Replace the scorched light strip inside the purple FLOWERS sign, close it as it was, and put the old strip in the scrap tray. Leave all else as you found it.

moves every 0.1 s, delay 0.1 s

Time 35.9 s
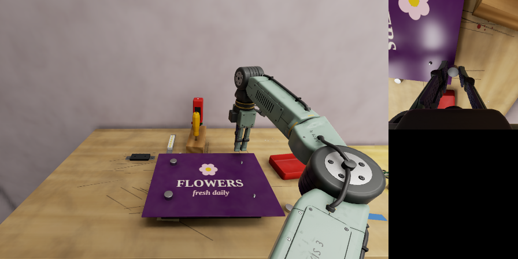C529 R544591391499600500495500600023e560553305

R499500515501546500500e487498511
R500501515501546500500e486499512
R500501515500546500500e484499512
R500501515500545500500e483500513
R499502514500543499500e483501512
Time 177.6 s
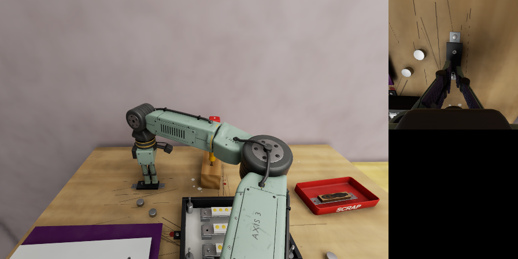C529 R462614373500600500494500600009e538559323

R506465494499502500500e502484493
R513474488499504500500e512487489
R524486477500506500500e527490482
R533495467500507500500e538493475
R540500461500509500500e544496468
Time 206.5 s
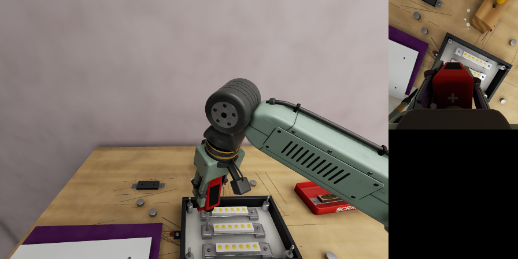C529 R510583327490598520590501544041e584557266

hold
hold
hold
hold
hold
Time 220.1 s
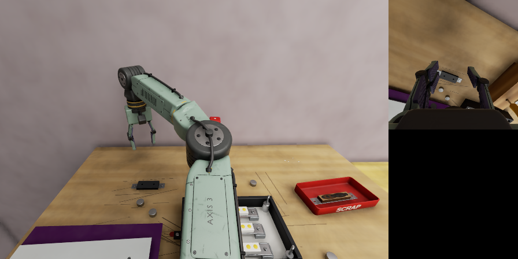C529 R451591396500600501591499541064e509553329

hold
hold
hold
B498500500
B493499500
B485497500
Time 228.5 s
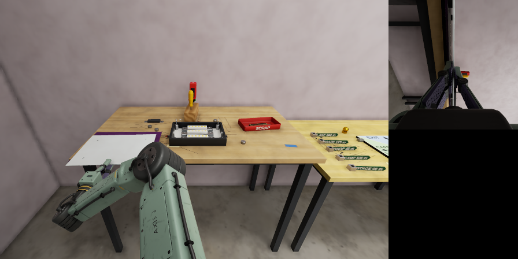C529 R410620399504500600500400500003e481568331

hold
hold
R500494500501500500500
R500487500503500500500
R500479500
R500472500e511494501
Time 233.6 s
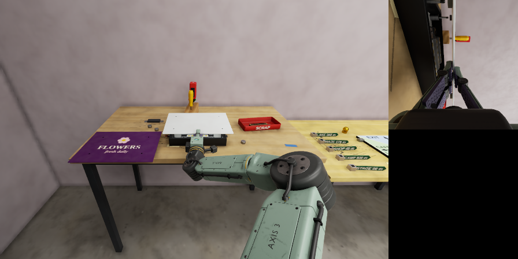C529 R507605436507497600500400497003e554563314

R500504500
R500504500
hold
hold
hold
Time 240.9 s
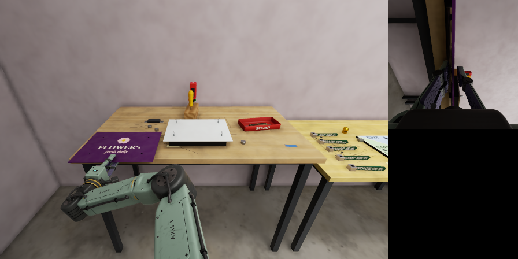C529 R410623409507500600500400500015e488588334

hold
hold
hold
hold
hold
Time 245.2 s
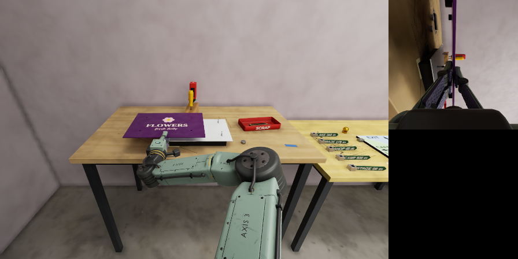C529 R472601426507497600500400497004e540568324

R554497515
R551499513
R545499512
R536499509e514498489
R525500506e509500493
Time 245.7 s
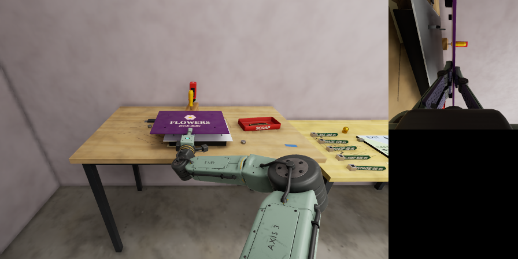C529 R499601433507497600500400497004e554566315

R514502504
R507505502
R502505501
hold
hold
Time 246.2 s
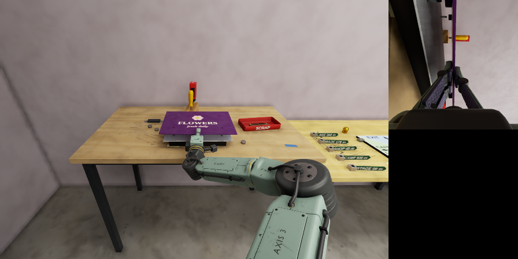C529 R507604435508497600500400497004e557567313

R500498499502499500500
hold
hold
R500499500
hold
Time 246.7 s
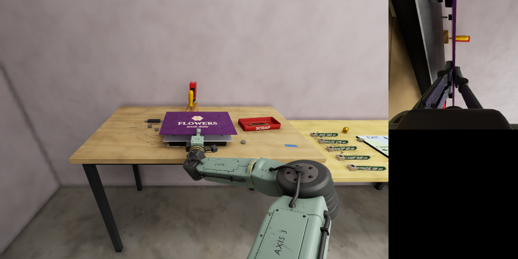C529 R507604435507497600500400497004e557567313

R500501500
R500503500
R500504500
R500503500
hold
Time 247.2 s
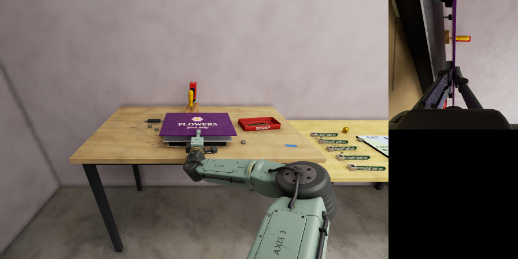C529 R507606435507497600500400497004e557569313

hold
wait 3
R501498499
hold
hold
hold
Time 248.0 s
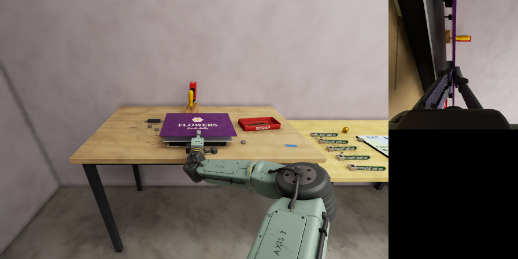C529 R507606435507497600500400497004e557569313

R499498500
hold
R499500500
R500502500
R500504500
R500503499
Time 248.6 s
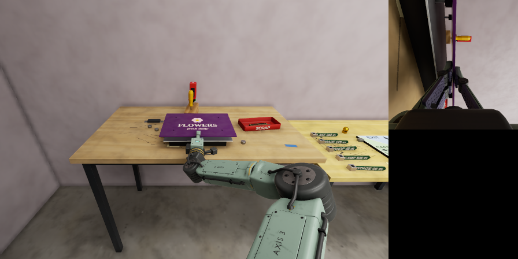C529 R507607435507497600500400497004e557570313

R500501499501500500500
hold
hold
hold
R500500500501500500500
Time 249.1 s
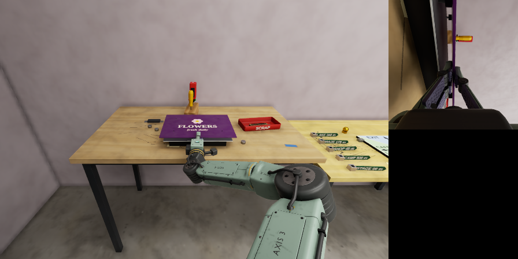C529 R507608435507498600500400498004e557570313

R500502500500500500500
R500501500500500500500
hold
hold
hold
R500497500500500500510
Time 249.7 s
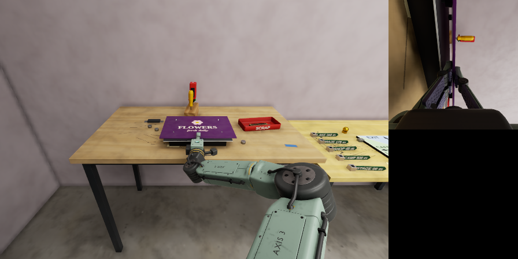C529 R507609435507501600500400501004e557570313

R500495498501500500500
R500497493
R500501487e505497495
R500501484
R500500484
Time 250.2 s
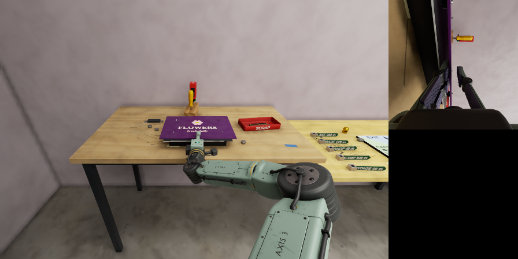C529 R507608433507500600500400500016e558568312

R500503489
R500506495
R500507494
R500504489
R500502485
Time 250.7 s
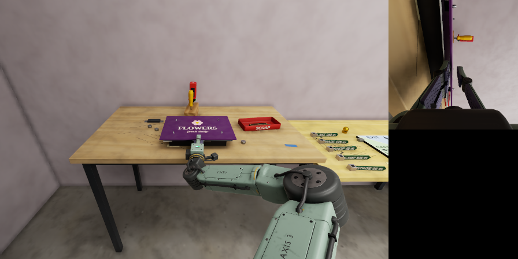C529 R507610428507500600500400500016e561569310

R500501485e505494494
R500500490e503494496
Re501498499
hold
hold
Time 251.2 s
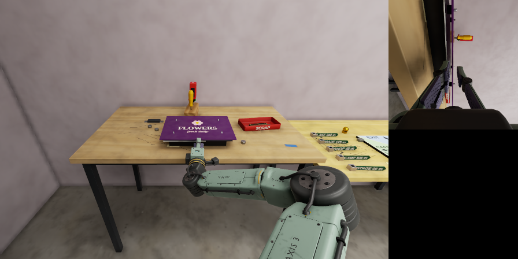C529 R507610422507500600500400500016e563568308

hold
hold
hold
R500501500
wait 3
R500494500495500500500
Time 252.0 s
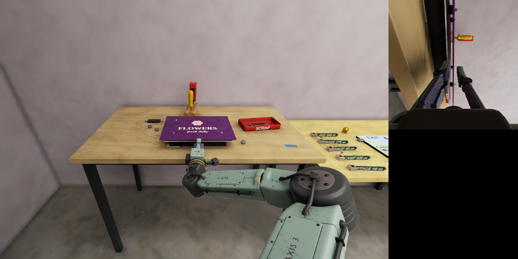C529 R507611422507500600500400500016e563568308

R501487498489500500500
R503480493483500500500
R507479487479501501524e504456477
R514483476477501502500e512467469
R521489466477502503500e519476462
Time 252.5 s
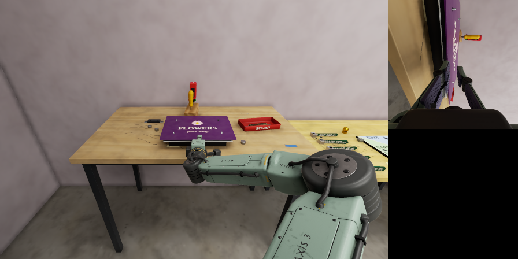C529 R508604419508522597500402522017e563553303

R526494460478502504500e522484460
R529497457478503504500e523491459
R531499456478503504500e523502462
R531500455478503504500e524513465
R530499456478503504500e523522471
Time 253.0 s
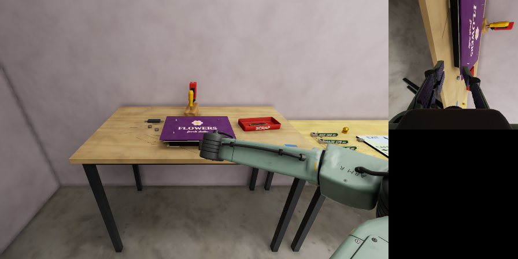C529 R522600398509559581508419558040e574546282

R530499455478503504500e520526476
R530499455478503504500e514516478
R531499454478503503500e508502477
R532498454478504503500e504494478
R532498454477504504500e503493480
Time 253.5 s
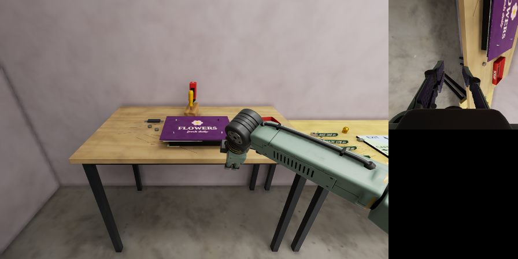C529 R537598374507585553516447583040e583553267

R531498455477503504500e502494483
R530499455478503503500e501494485
R529498456479504503500e500495487
R528498459480504503500e500495489
R522499469484503502500e499495493
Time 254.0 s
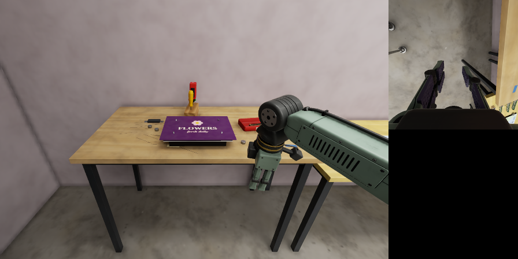C529 R552597351502599517523483596040e584550257

R515500480489502501500
R508500489494501500500
hold
hold
R501501500
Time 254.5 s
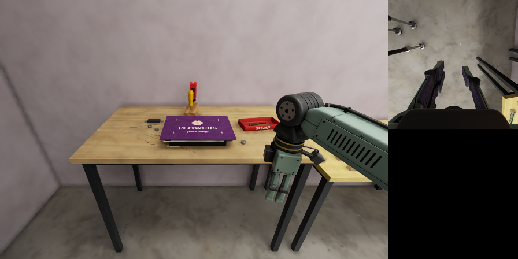C529 R558596341499600501526499597040e584549254

R501501500499500500500
hold
B503500500
B509500500
B518499500
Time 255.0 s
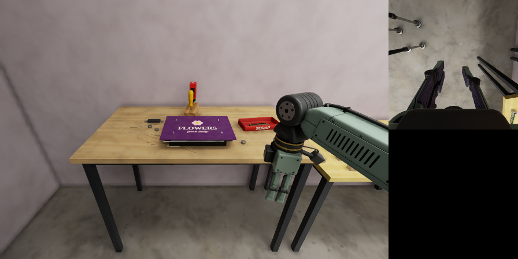C529 R559596341500600500526500597040e584549255

B528498500
B537497500
B545497500
B553497499
B559497499
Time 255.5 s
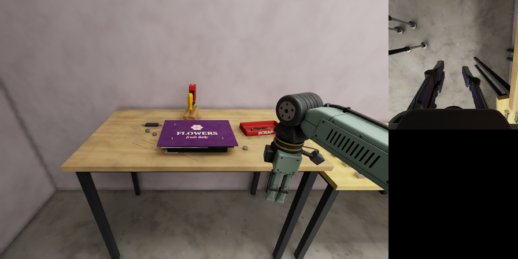C529 R559596341500600500526500597040e584549255

B564496499
B566496500
B569495500
B570495500
B571495499
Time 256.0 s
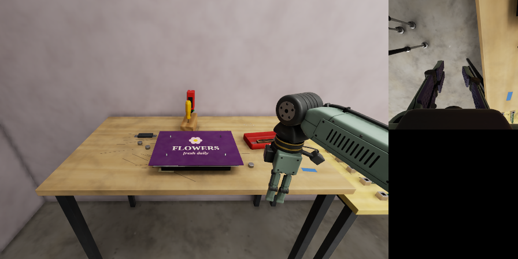C529 R559596341500600500526500597040e584549255

B570496499
B566496500
B562496500
B556497500
B549497499
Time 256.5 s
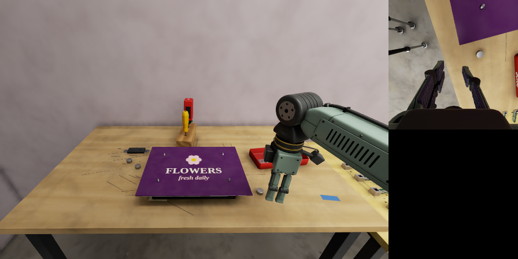C529 R559596341500600500526500597040e584549255

B541497499
B533498500
B524499500
B515499500
hold
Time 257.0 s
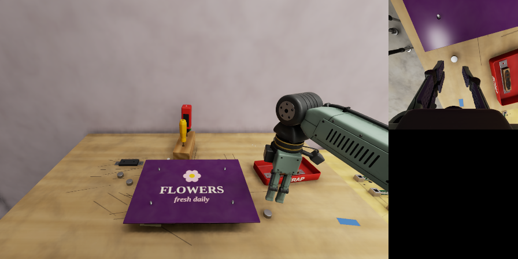C529 R559597341500600500526501597040e584549255

hold
hold
hold
hold
hold
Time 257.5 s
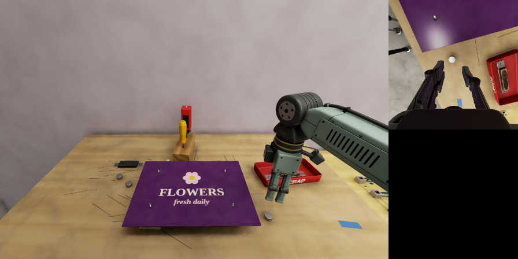C529 R559596341500600500526500597040e584549255

R500501500
R500510499
R501520498
R502531497e505513496
R503536497e505514497
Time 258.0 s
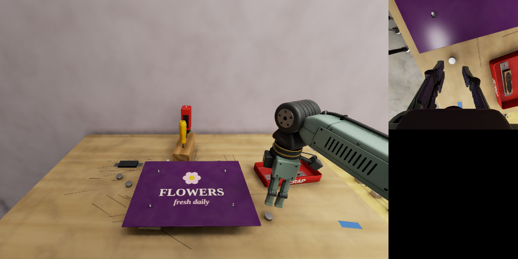C529 R559602340500600500526500597040e585551255

R502530498
R501521499
R500510499
R500503499
hold
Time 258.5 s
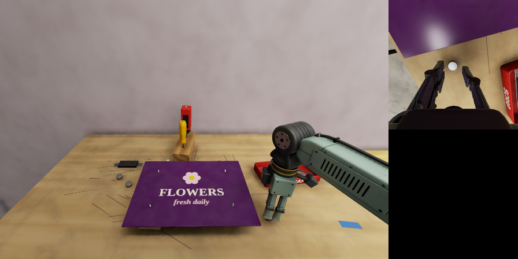C529 R560614339500600500526500597040e587557253

hold
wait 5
R500508499
R500516499
R500519499
R500516500e501504500
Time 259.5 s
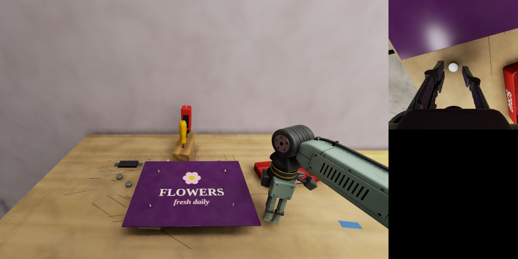C529 R560617339500600500526500597040e587559253

R500509500
hold
hold
R500499500500500500472
hold
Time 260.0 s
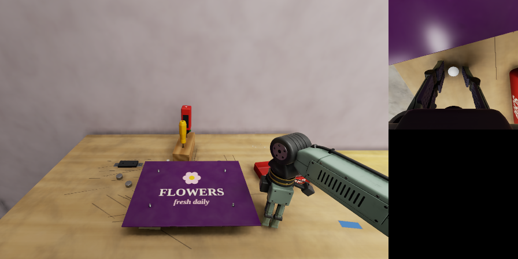C529 R560621339500600500526500597040e588560253

R500500500
hold
hold
hold
hold
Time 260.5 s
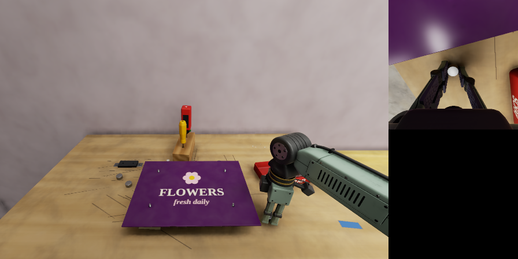C529 R560621339500600500526500597023e588560253

hold
hold
hold
R500490500
R500478500
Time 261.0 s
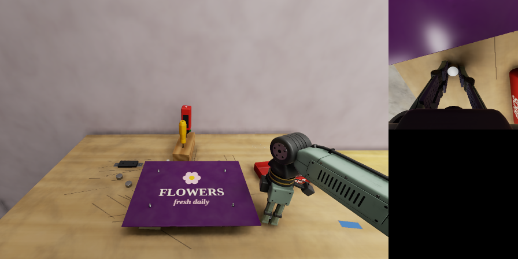C529 R560621339500600500526500597023e588560253

R500466500
R500459500e494480500
R498461500500498500500e494481500
R496470500500495500500e495487502
R490483500500487500500e497494505
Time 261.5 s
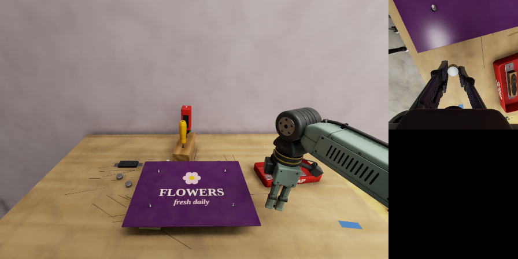C529 R559603339500600500524500597023e585553253

R484492499500478500500e499500507
R475497499500468500500e501506511
R471498499500461500500e501509514
R468498499500457500500e501511517
R468499499500457500500e500510518
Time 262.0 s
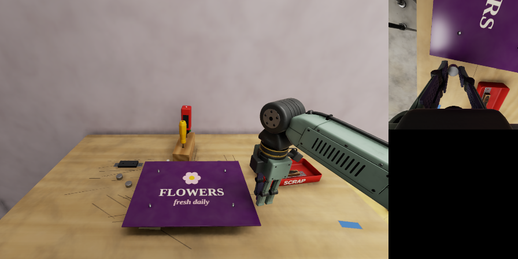C529 R548599339500600500472500596023e585553257

R468498499500457500500e499509520
R469499499500459500500e498509520
R475500499499466500500e498508517
R480502499499474501500e497500511
R487506499500484501500e498494502
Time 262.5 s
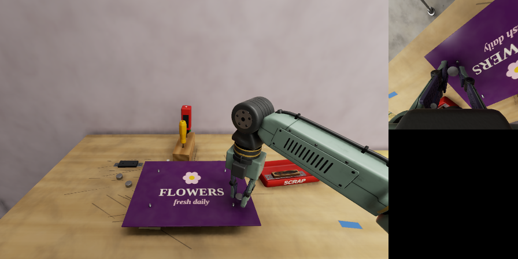C529 R532599338501600500416501554023e585558267

R495509499500493500500e499493497
R499507500500498500500e500497497
hold
R500500500
hold
hold
